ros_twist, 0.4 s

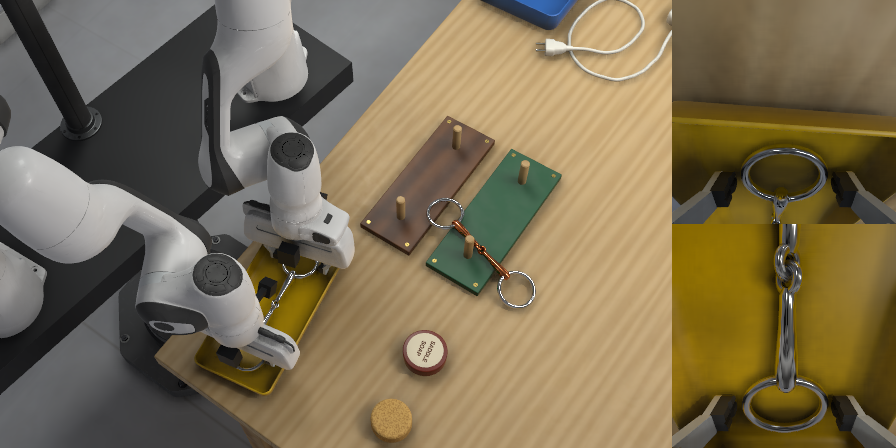R 495 -128 19, 0 0 -100, 95 30 0, 80. L 441 56 20, 7 -16 -98, 93 37 0, 80. Camera 1076 -377 1418, -39 33 -86, 73 68 -7

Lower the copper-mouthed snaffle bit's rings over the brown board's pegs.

right_twist: {linear: {x: 0.000, y: -0.001, z: 0.109}, angular: {x: 0.00, y: 0.00, z: 0.00}}
right_gripper: {position: 0.080}
left_twist: {linear: {x: 0.022, y: 0.015, z: 0.118}, angular: {x: 0.01, y: 0.01, z: -0.13}}
left_gripper: {position: 0.080}
